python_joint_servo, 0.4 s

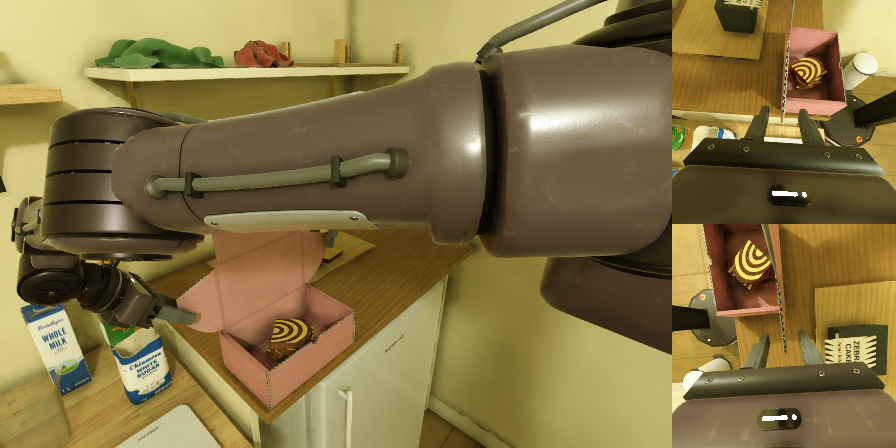R joints 88 14 -110 48 -61 28 38, 636 -83 1082, -1 34 -94, 100 2 0, 42. L joints 82 33 -116 35 -49 64 21, 625 273 1070, 1 -71 -70, -100 -2 0, 42. Torso joints 942. Base. Camera 72 444 1472, 64 -65 -41, -71 -70 0
right.servo_j([1.541, 0.250, -1.912, 0.833, -1.070, 0.491, 0.669])
right.gripper.move(0.042)
left.servo_j([1.423, 0.580, -2.031, 0.615, -0.857, 1.120, 0.365])
left.gripper.move(0.042)
torso.move(0.942)
base.move(0.000, 0.000, 0.000)

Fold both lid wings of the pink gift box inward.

right.servo_j([1.526, 0.240, -1.913, 0.820, -1.058, 0.485, 0.669])
left.servo_j([1.409, 0.578, -2.011, 0.621, -0.853, 1.099, 0.368])
